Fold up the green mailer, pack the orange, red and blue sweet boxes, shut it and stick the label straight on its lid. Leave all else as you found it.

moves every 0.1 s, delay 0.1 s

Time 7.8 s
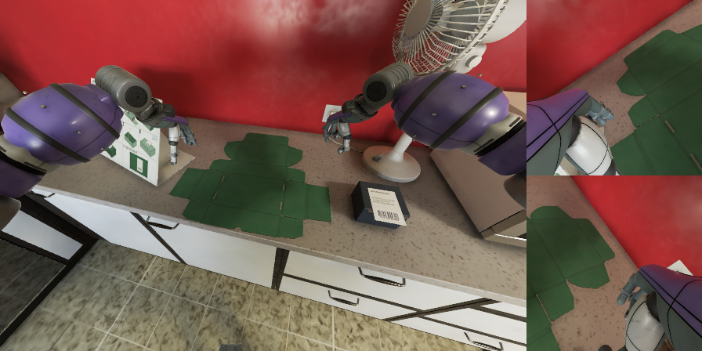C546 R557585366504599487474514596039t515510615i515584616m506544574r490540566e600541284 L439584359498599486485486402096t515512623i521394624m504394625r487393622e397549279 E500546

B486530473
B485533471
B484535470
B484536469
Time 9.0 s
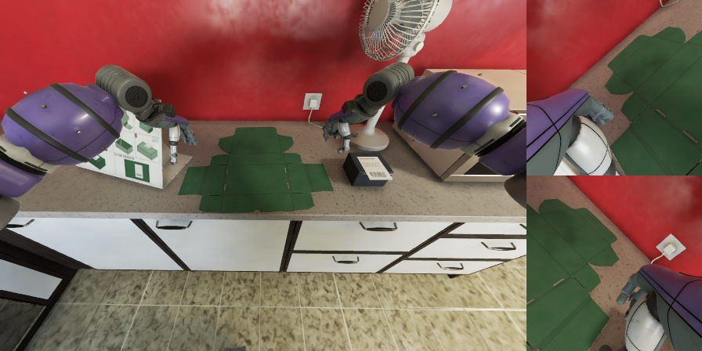C546 R557585366504599487474514596039t515510615i515584616m506544574r490540566e602541286 L439584359498599486485486402096t515512623i521394624m504394625r487393622e399549280 E500546

hold
hold
hold
hold
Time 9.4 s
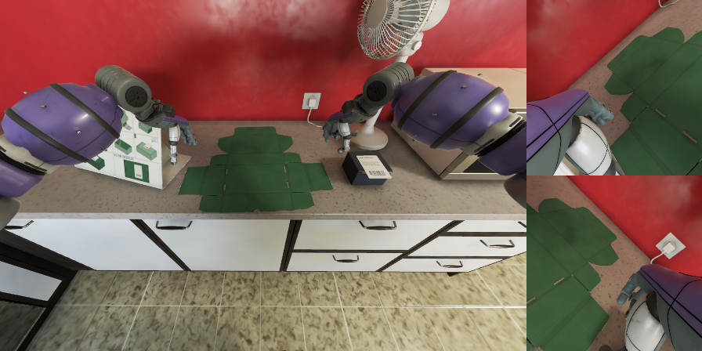C546 R557585366504599487474514596039t515510615i515584616m506544574r490540566e601541286 L439584359498599486485486402096t515512623i521394624m504394625r487393622e398549279 E500546

R499509505 L499509504
R499520511 L498518508
R499530517 L497528512
R498536521 L495533516
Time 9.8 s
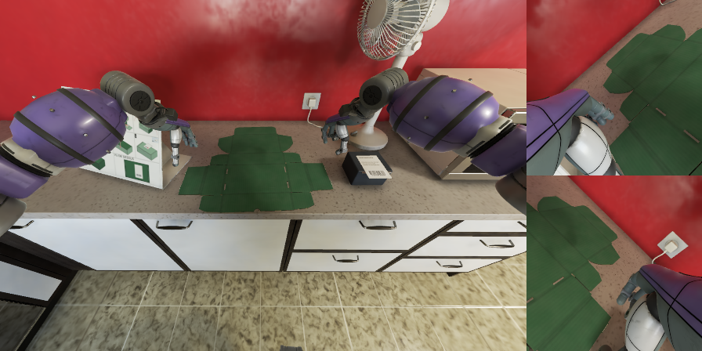C546 R557589368504599486474514596039t515510615i515584616m506544574r490540566e599543287 L439588360498599486485486402096t515512623i521394624m504394625r487393622e399551280 E500546

R498539521 L495536517
R498538521 L496536516
R499539521501501500500 L496537515
R499536519 L496534513501501500500
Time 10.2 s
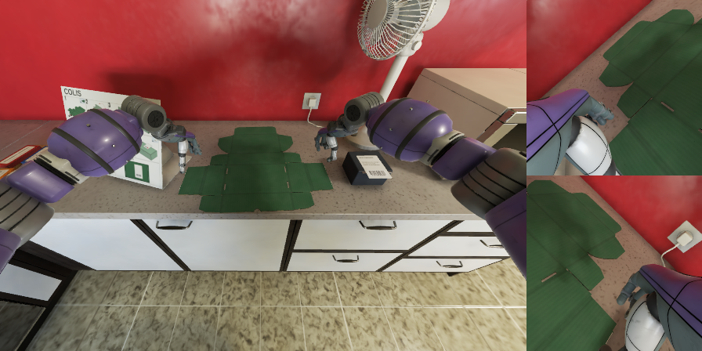C546 R556607378504599486474514595039t515510615i515584616m506544574r490540566e587551293 L437605368498599485485485402096t515512623i521394624m504394625r487393622e406558283 E500546

R499534512 L498530508
R499527504 L501524502
R500519495 L505517497
R501509488e514503492 L507509492
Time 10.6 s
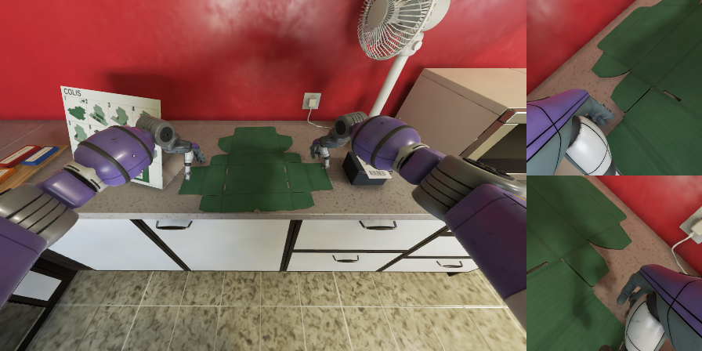C546 R555619382503599486475514596039t515510615i515584616m506544574r490540566e580556295 L436616371498599486484486402096t515512623i521394624m504394625r487393622e409561283 E500546

R505505478e527501485 L509505484
R507504470499501500500e533501480 L510504477
R508503465 L510504472498501500500e484501486
R509503465499502500500i501498501 L509503469498502500500m501505501
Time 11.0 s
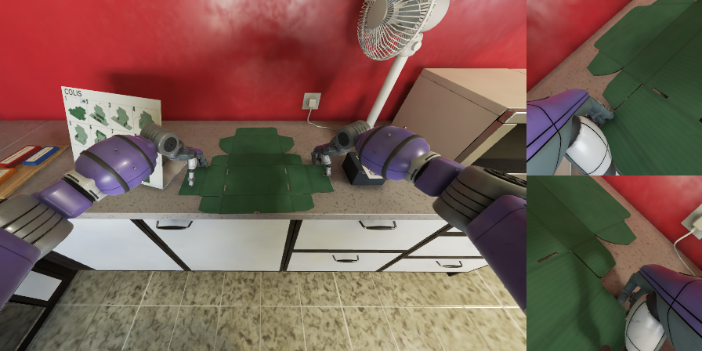C546 R557621373503599488476513596040t515510615i515586615m506544574r490540566e593557287 L440618365498599488484488402096t515512623i521393624m503390624r487393622e404563278 E500546

R509503465i501497501 L508503468498502500500m502506502
R508503465498501500500 L508503468m502506502
R508503465i500497501 L508503468497502500500m501506502
R508504465498502500500 L508503468
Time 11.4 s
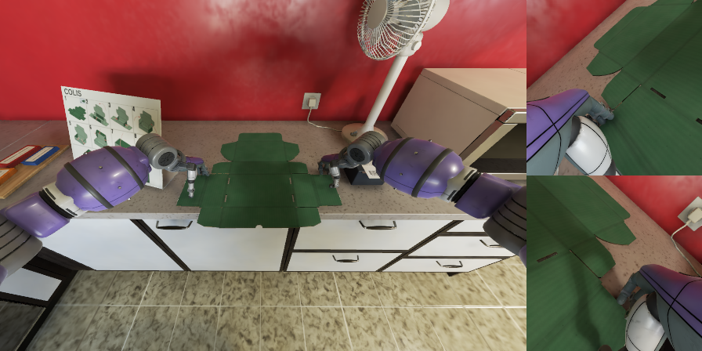C546 R560621358503599488477512597040t515509615i515585616m506544574r490540566e605556277 L444618351498599489482488402096t515512623i521394624m504393625r487393622e397563271 E500546

R507504469 L507503472498502500500
R507504474 L506504475
R504504484i501497501 L504504484
R502504493 Lm502506501
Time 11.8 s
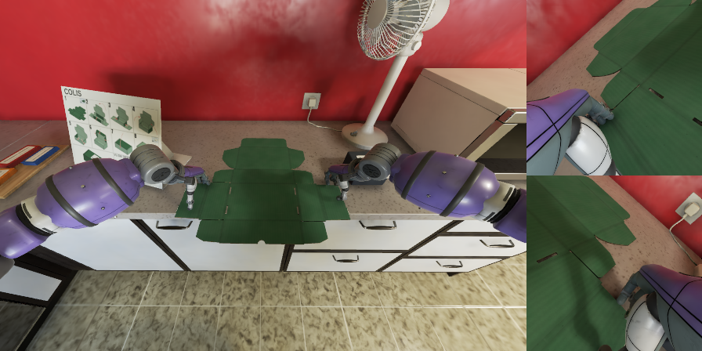C546 R563621347502599489479511597040t515509615i515585616m506544574r490540566e611555269 L447618341497599489480489403096t515512623i521394624m503392625r487393622e393563266 E500546

Lm502507501
hold
R500503498t500502496i500495496 L500502497m502507502
R500497498t501508491i501491491 L500494497
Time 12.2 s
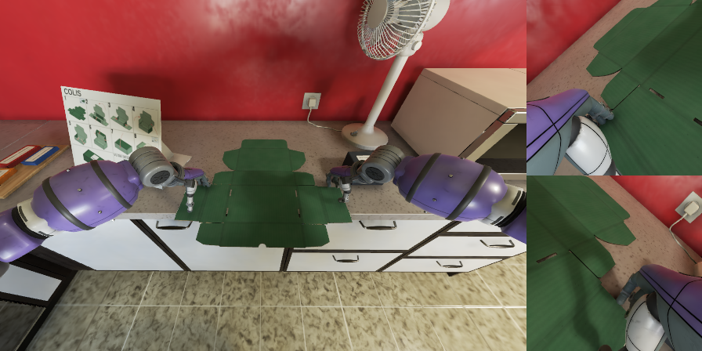C546 R563621346502599488479512597039t515510615i515585616m506544574r490540566e611555269 L447618341497599489480489403096t515512623i521394624m504392625r487393622e393563266 E500546

R500489499t501512492i501489492 L502485498497502500500m501507502
R500481502500498500500t501511496i499503502 L508482500500508500500
R498480503500496500500t500503498i500497498m500500499 L515487501502513500500m499497499
R496488505501492501500t501507498i502489495m500500497r500500498 L519495501502516500500m499495499
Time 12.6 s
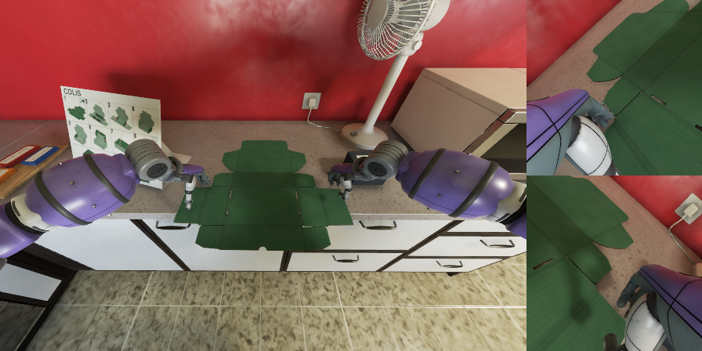C546 R563617346503599487478513597024t516521607i516576610m506544574r490540566e612553269 L448613340497599488475488404096t515512623i521394624m505399627r487393622e393561266 E500546

R494496507502489502500t501500500i501498497m501500500r500499500e499496503 L521499502503518500500m499495499e505498508
R494502508503488503500t500500501i500499500m500500501r500500501e498498504 L521501502503519500500
R494502508503488503500t500499501i500500502r500500501 L520501501503518500500
R494503508503487503500t500504498i501493498m500500499r500501499 L520501501503518500500
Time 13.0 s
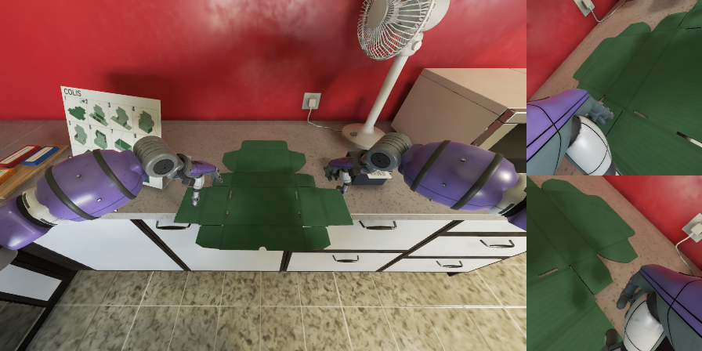C546 R561614349502600491461509592019t517523607i517572607m506544574r490540566e611552271 L458612341493600494448492415096t515512623i521394624m504394626r487393622e396561271 E500546

R494502509503487502500t500501500i500499500m500500501r500501500 L519501502503518500500
R494503508503487502500m500500501r500500501 L520501501503518500500
R494503508503487503500r500499501 L521501501503518499500
R494503508502487503500t500499500 L520501501503518499500
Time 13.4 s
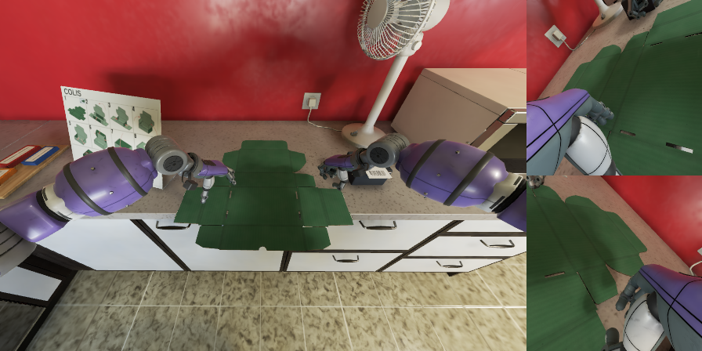C546 R558615353500600495446504584016t517525606i517569607m506544574r490541566e610553272 L465612342493600500429495430096t515512623i521394624m504394626r487393622e399562273 E500546

R494503508502487502500 L520501501504518500500
R493502508503488502500 L519501502504517500500
R494502508503488502500 L520502501503518500500
R494503508503487503500 L521501501503518500500
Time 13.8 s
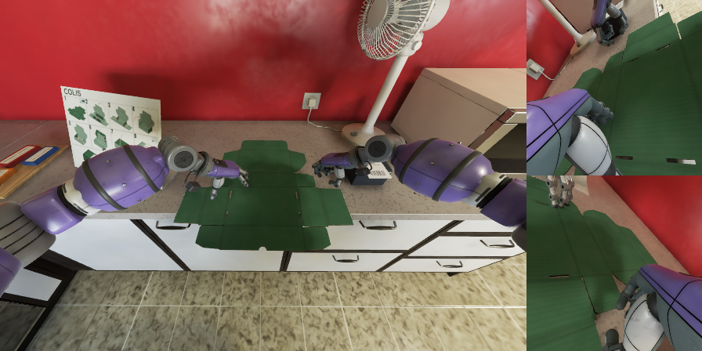C546 R555616357496600499429498570017t517524606i517570608m506544575r490540566e605556276 L475612343494599508411498454096t515512623i521394624m504394626r487393622e404563279 E500546

R494503508503487503500 L520501502503518500500
R494503508503487502500 L519501502503518500500
R494503508503487502500 L519502501503518500500
R494503508503487502500 L518505501503516500500
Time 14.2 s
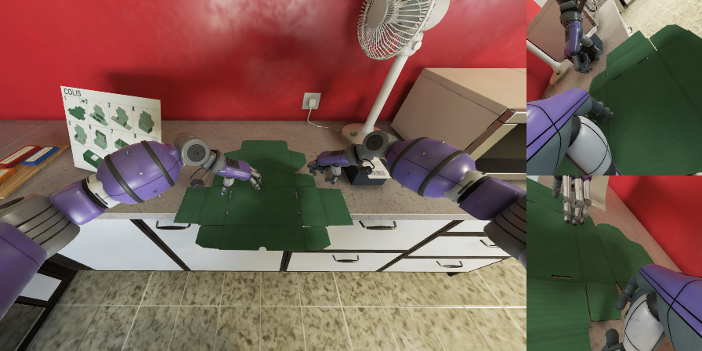C546 R552617360493600502418493557017t517524606i517570608m506544575r490540566e601558279 L483613344496599513403500477096t515512623i521394624m504394626r487393622e409564282 E500546

R494503508502488502500 L515510501503513500500
R494502508502488502500 L509515500502509500500
R495502507502490502500 L503518500
R496501505502493501500 L500518500
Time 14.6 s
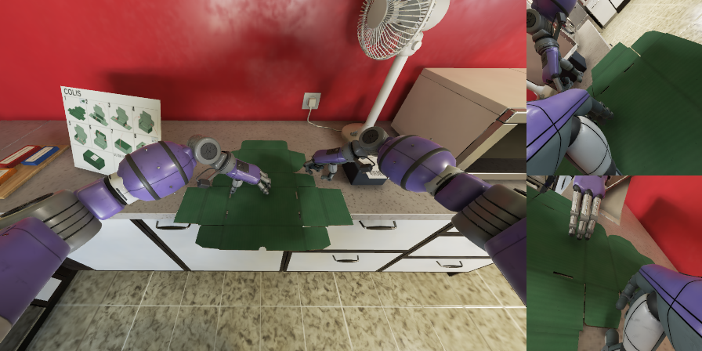C546 R549618364488599504408488538017t517524606i517570608m506544575r490540566e592561286 L490618344500598518400500498096t515512623i521394624m504394626r487393622e415567285 E500546

R498501504502494501500 L500516500
R499501502 L499514499
hold
hold
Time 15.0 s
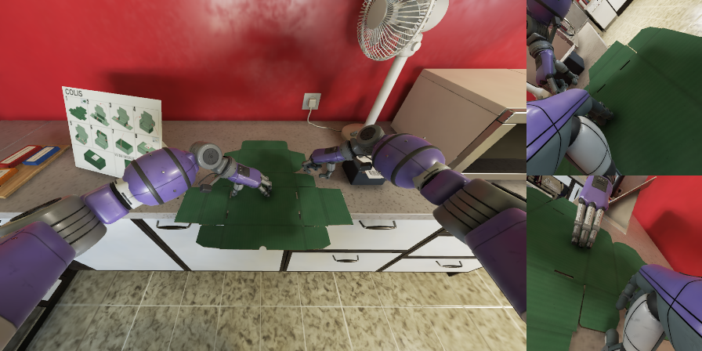C546 R548619365486599505406486531017t517524606i517570608m506544575r490540566e590561288 L490620345502598519400502498096t514514622i521394624m504395625r487393622e416569285 E500546

Lm500498501
Lt502498501
Lt502497501
R501500503 Lm501497501
R502500504 Li501499500
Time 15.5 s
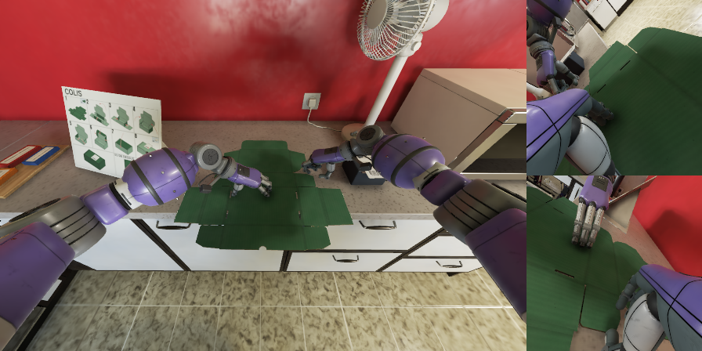C546 R548619365487599505406486532017t517524606i517570608m506544575r490540566e590561288 L490620345502598519400502498096t514514622i521395624m504395625r487393622e416569285 E500546

R501500504 Lt503496502
Lm500496502
hold
hold
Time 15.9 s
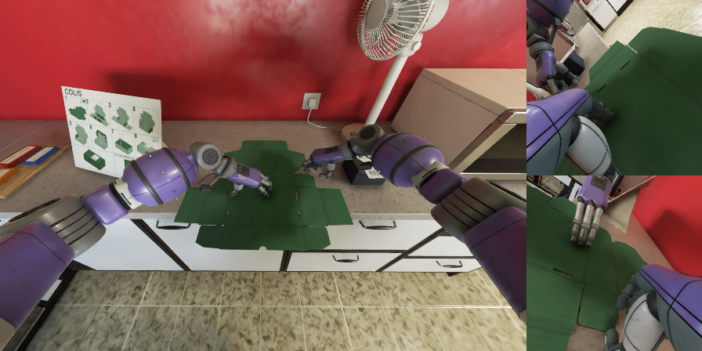C546 R549618366487599505406486532017t517524606i517570608m506544575r490540566e589561289 L490620345502598519400503498096t515513623i521395624m504395626r487393622e416569285 E500546

R499507499 L499514500498500503500m500496501
R498513497 Lt503496501
R496516497 Li500498499m500495500
R495514498
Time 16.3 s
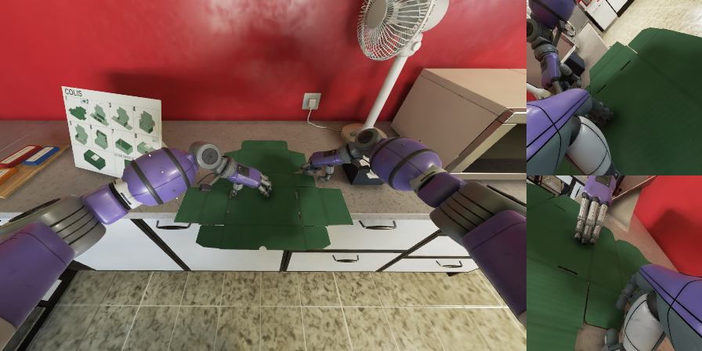C546 R548622365487599505406486532017t517524606i517570608m506544575r490540566e589563288 L490620345502598519400503498096t515513622i521395624m504395626r487393622e416569285 E500546

R492509499
R490503500e499498501 Lt502495502m500495500
R493500501e501496502
R495496502t502500501e502497501 Lt503494502m500494500
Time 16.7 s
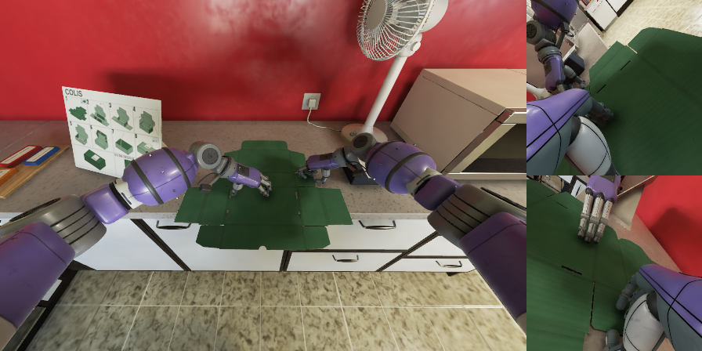C546 R545624364487599505406486532018t516523607i517570608m506544575r490540566e588563288 L490620346502598519400503498096t515513623i521396625m504395625r487393622e416569285 E500546

R495492501t502501500 Lt502494502i500497499
R495489501 Li500496499
R494489501t503503498
R493489501t503504498 Lm499494500
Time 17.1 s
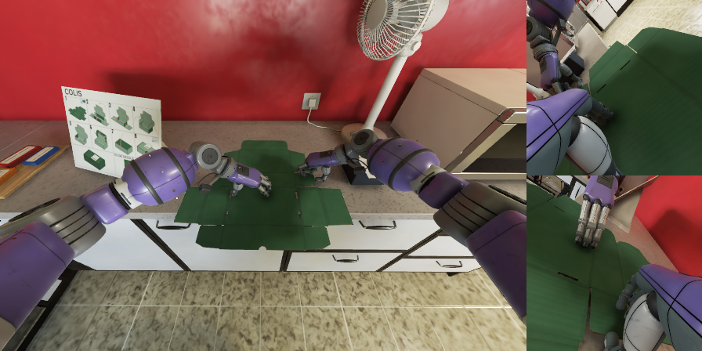C546 R544621364487599505406486532020t515522608i517570608m506544575r490540566e590562287 L490620345502598519400502498096t515513623i521394624m504394625r487393622e416568285 E500546

R492489501 Lm499493500
R493490501t504505498 Lt502494502
R502493501
R512499501t504505498
